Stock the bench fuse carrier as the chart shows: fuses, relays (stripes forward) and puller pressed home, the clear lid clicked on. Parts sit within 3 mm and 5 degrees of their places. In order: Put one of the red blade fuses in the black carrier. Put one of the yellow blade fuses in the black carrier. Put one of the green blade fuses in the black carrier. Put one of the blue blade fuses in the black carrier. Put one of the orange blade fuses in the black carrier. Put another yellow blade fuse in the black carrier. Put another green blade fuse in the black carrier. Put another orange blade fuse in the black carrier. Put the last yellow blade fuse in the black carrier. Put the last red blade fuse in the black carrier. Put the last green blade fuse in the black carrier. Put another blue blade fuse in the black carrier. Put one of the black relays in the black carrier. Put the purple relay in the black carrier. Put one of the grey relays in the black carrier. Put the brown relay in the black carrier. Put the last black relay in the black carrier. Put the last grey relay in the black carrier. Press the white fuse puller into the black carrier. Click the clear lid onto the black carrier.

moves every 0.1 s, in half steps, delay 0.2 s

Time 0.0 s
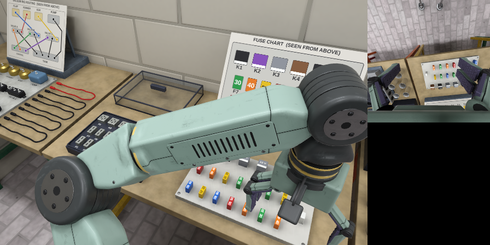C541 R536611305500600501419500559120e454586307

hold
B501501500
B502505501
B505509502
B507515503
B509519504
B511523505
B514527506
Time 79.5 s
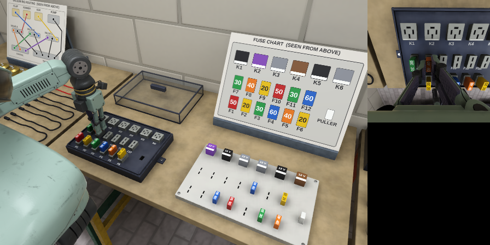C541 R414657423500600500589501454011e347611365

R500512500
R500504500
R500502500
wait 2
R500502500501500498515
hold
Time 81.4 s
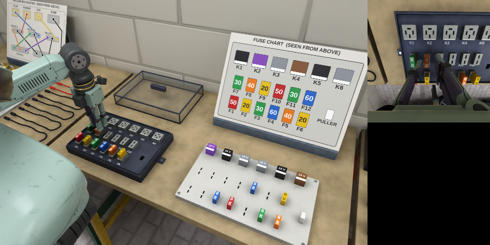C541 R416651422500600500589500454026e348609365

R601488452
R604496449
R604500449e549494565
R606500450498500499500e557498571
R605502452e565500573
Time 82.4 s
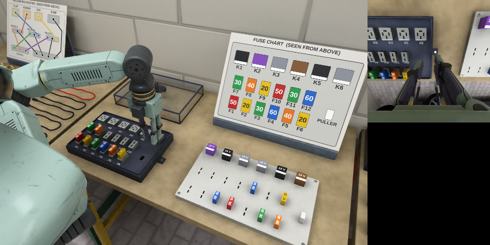C541 R467646397500600500589500454026e376599391

R606500450e616506550
R605502452e621516544
R603500451e618504529
R603500451e618490513
R603500451e621500508
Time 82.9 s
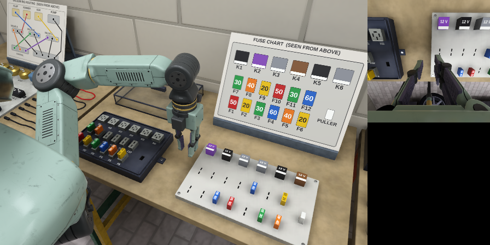C541 R495646383500600500589500454026e406599405

R605500452e624516505
R605502452e619510493
R602500453
R606500450
R605502452
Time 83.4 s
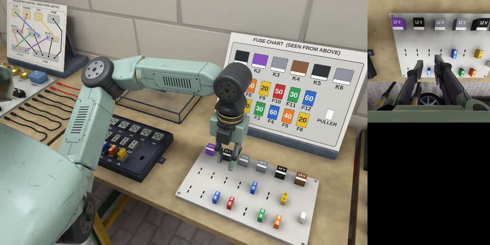C541 R522646370500600500589500454026e438600406

R604506453500500500500
R601514454
R590528459
R572540468
R545546483
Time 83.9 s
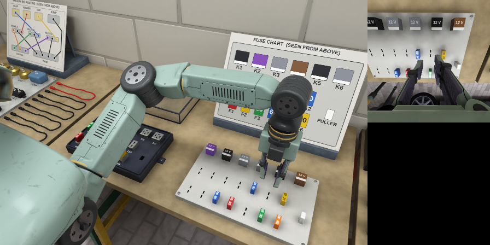C541 R549648356499600500589501454026e466599395

R524544493
R506530501
R501516503
R499508502
hold
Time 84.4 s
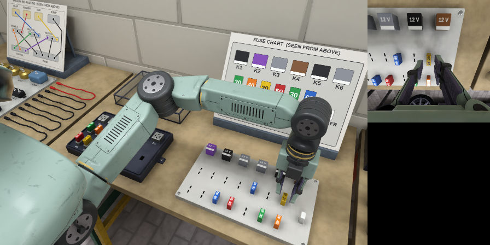C541 R557657353499600500589501454026e477604391

hold
hold
R501510503
R502522501
R500528500
R498528499500500500474
